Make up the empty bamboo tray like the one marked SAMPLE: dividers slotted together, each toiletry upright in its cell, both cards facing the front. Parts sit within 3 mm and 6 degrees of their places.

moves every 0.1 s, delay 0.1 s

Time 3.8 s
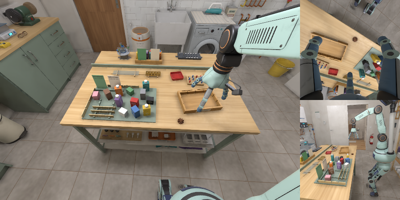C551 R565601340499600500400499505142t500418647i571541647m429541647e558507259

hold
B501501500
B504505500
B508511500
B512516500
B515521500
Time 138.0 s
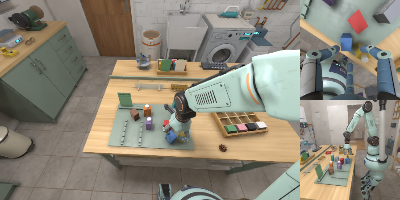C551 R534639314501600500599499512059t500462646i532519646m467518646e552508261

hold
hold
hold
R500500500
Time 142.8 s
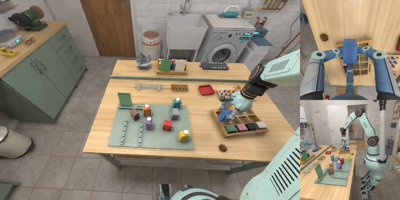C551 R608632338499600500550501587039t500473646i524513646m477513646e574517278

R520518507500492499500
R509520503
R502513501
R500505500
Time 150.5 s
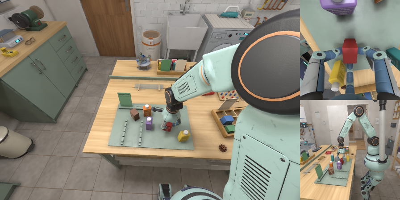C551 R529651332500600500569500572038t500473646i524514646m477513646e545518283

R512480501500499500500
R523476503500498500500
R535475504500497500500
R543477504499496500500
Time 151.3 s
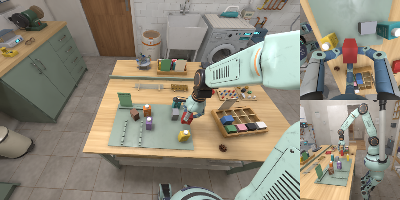C551 R556632335499600500562500579038t500473646i524514646m477513646e556511270

R550484505500495499500
R551487505499495499500
R552492506499495499500
R553497506500495499500
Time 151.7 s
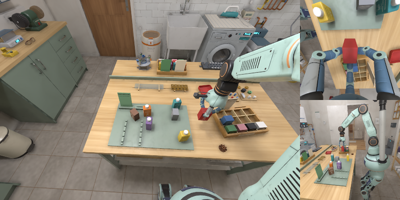C551 R578625337499600500556501583038t500473646i524514646m477513646e561511269

R553500505500495499500
R552501505500495499500
R553502506500494499500
R553503506500494499500
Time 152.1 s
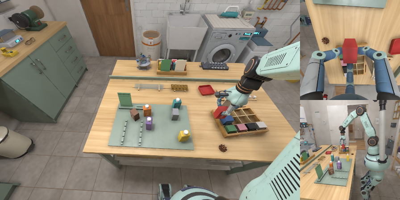C551 R601625340499600500549500587038t500473646i524514646m477513646e568513274

R552504505500495499500
R552504505500495499500
R547504505500495499500
R538507504500496499500
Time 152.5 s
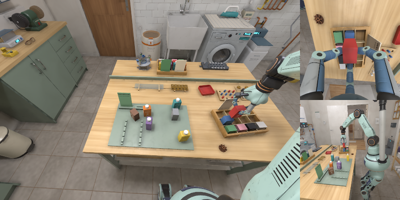C551 R624627342499600500541500591038t500473646i523514646m477513646e579519280

R524518502
R512528501
R504529501
R501526501
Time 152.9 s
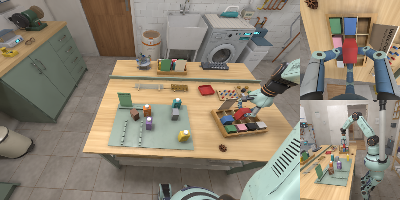C551 R633636343500600500539500592038t500473646i523514646m477513646e587525285

R500516500
hold
hold
hold
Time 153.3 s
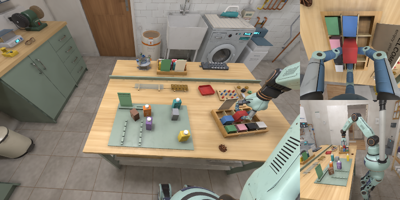C551 R633641343500600500539500592038t500473646i523514646m477513646e589528288

hold
R500506500500499500500
R501513500
R501519500
R501521500
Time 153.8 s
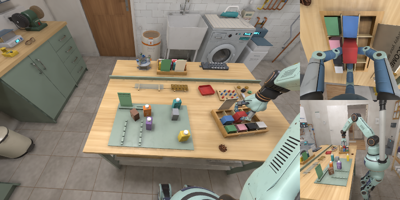C551 R633644343500600500538500592038t500473646i523514646m477513646e589529289

R500518500
R500512500
R500506500
hold
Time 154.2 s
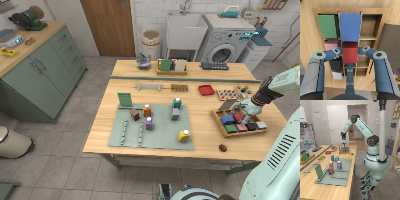C551 R634651343500600500538500592038t500473646i523514646m477513646e591532291

hold
Rt500506498i493495497m507496497
Rt500502499i498498499m503499499
Rt500499500i501501500m499501500
Rt500497500i503502500m497502500
Rt500495500i504502500m496502500
hold
Rt500498500m497502500
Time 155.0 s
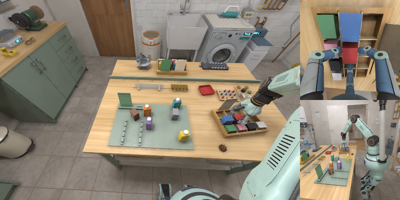C551 R634652343500600500538500592044t500469646i526515646m474515646e592532292

Rt500499500i502501500
R500500500m498501500
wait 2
R500493500t500496500i504502500m496502500
R499484500
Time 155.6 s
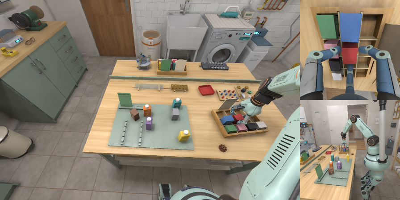C551 R634652343500600500538500592051t500466646i529517646m471516646e592532292

R497475500501501500500
R493469500500503500500
R483469501500509500500
R473472503500515500500
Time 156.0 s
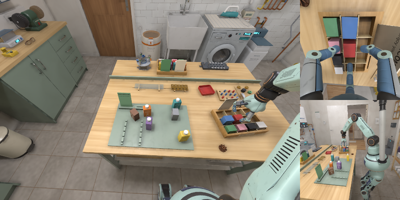C551 R632642343500600500540499592059t500463646i533519646m467518646e588528288

R468477503500517500500
R467483503500518500500
R467490503500518501500
R468496503500517501500
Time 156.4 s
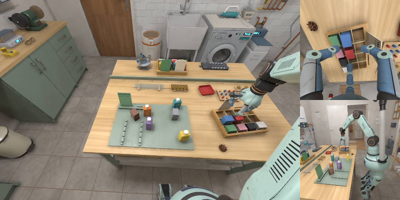C551 R619632344501600501561499579059t500463646i533519646m467518646e579521283

R468500504500517501500
R467503503500518500500
R467504503500518500500
R467504503500518501500
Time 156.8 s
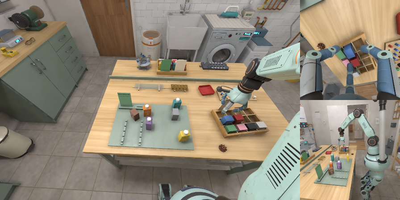C551 R605631345501600500580499560059t500463646i533519646m467518646e573518281

R468504503500518501500
R468505503500517501500
R467505503500517500500
R467505503500518500500
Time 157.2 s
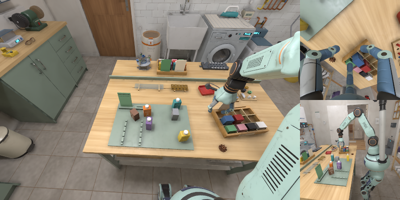C551 R591633346500600500593500537059t500463646i533519646m467518646e568517281

R468504503501518501500
R468504503501518501500
R467504503500518500500
R467505503500518500500
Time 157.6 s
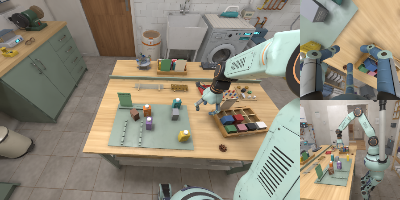C551 R576635348500600500599500511059t500463646i533519646m467518646e563517282

R467505503500518501500
R468505503501518501500
R468504503501517501500
R467504503500518500500
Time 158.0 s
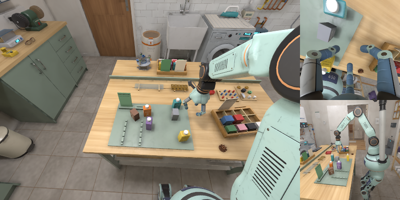C551 R562637349500600500599500484059t500463646i533519646m467518646e558517283

R467505503500518500500
R468506503500517501500
R471506503500515501500
R477505502500513501500
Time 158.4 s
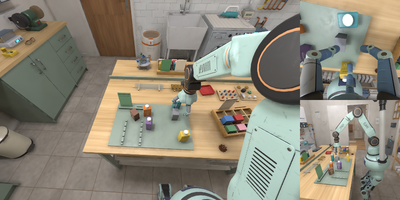C551 R548639350500600500591500458059t500463646i533519646m467518646e553519285

R487504501
R496502500501502500500
hold
R501499500500500500500
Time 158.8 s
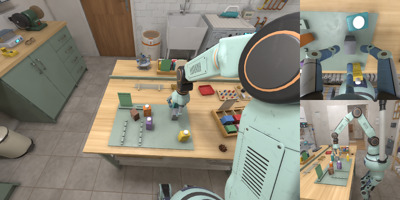C551 R541641350500600500585500448059t500463646i533519646m467518646e551520286

hold
hold
hold
R500508501
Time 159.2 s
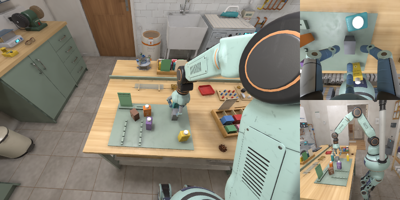C551 R541641351500600500585500448059t500463646i533519646m467518646e551520286

R499516501500501500500
R500519501
R500518500
R500514500
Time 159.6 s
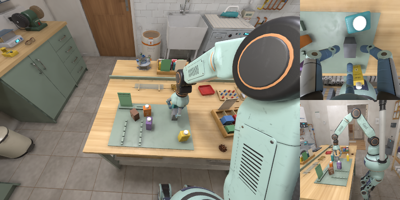C551 R541646351500600500585500447059t500463646i533519646m467518646e550522290

R500511500
hold
hold
R500500500
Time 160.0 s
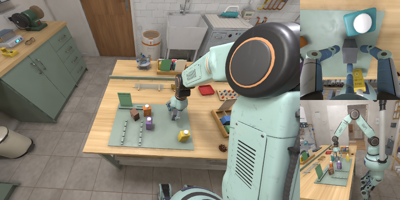C551 R541651351500600500585500447059t500463646i533519646m467518646e550524292

hold
Rt500505500i496498500m505498500
Rt500511500i490494500m510495500
Rt500511500m510495500
Rt500501500i498499500m502499500
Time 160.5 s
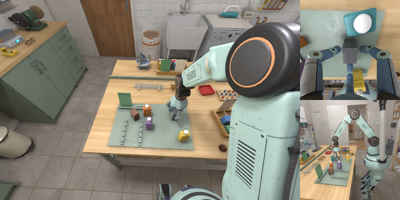C551 R541651351500600500585500447050t500468646i529517646m471517646e550524292

Rt500504499i494497498m506496498
Rt500508497i490494496m510494496
Ri490494496m510494496
hold
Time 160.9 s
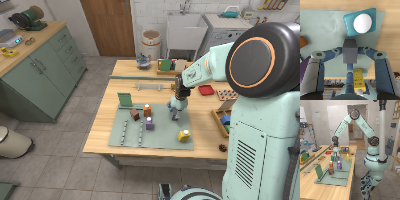C551 R541651351500600500585500447039t500473646i524514646m477513646e550524292

hold
R500493500
R502485500500499500500
R511480500500495500500
R522478499500490500500
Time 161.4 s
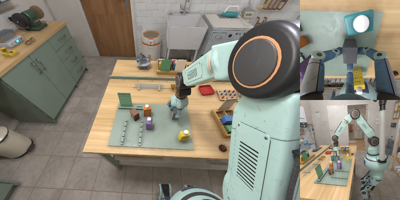C551 R542648351500600500585500448038t500473646i524514645m477513646e550523291

R531478498500486500500
R536479497499483500500
R537481497499482500500
R538483498500482500500
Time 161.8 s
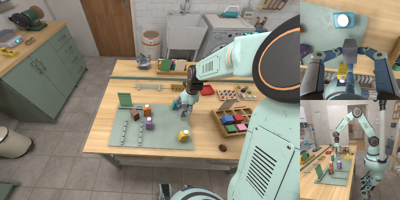C551 R554639350500600500594500465038t500473646i524514645m477513646e556518285

R539484498500482499500
R538484497500482499500
R539484497500482499500
R538486497499482499500
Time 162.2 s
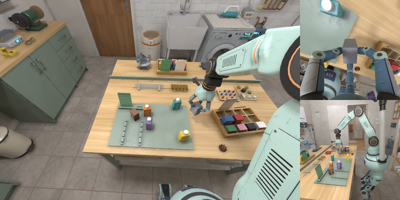C551 R571631349500600500600500492038t500473646i524514645m477513646e561516280

R538489498499482500500
R538491498500482500500
R538494498500483499500
R538496497500482499500
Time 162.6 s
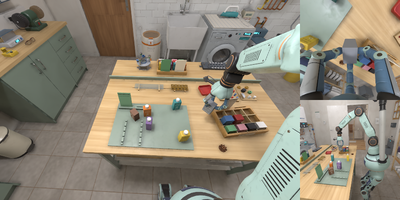C551 R587626348499600500598501519038t500473646i524514645m477513646e566516278

R538498498500482499500
R538500498499482500500
R539501498499482500500
R539501497500482499500
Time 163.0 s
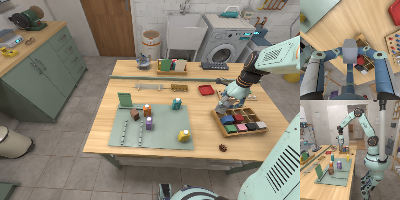C551 R604625347499600500590501544038t500473646i524514645m477513646e572517280

R538502497500482499500
R538502497500482500500
R539502498500482500500
R538502498500482499500i492494497
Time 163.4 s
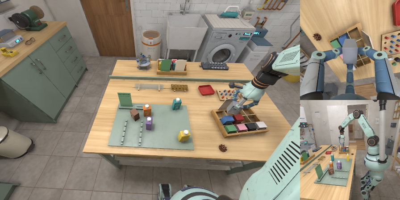C551 R621626346499600500574501567038t500473646i524514645m477513646e580521283

R538502498500482499500
R538502497500482499500
R537504497500483500500
R534507498500484500500
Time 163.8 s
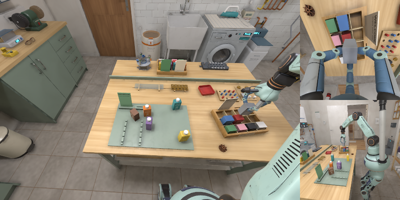C551 R638627345500600500553500585038t500473646i524513645m477513645e588526285

R522517499500489499500
R510527500500495499500
R503530500
R501526500
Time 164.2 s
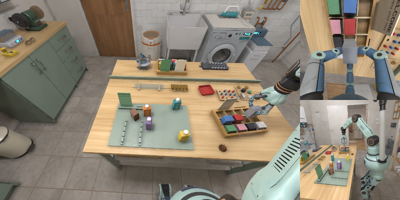C551 R648634345500600500538500592038t500473646i524513645m477513645e595532288

R500515500
hold
R499500500500499500500
hold
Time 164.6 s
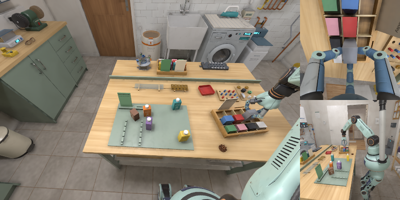C551 R648641345500600500538500592038t500473646i524513645m477513645e597534290

R500500500500500500500
hold
hold
R502506501499501502500
R504513501498502503500
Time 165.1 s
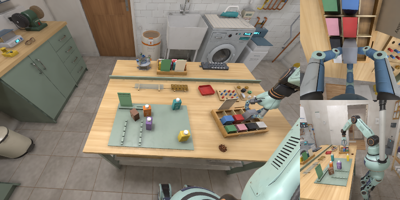C551 R648641345500600500538500593038t500473646i524513645m477513645e597534290

R503519501499501502500
R501521500
R500518500
R500513500
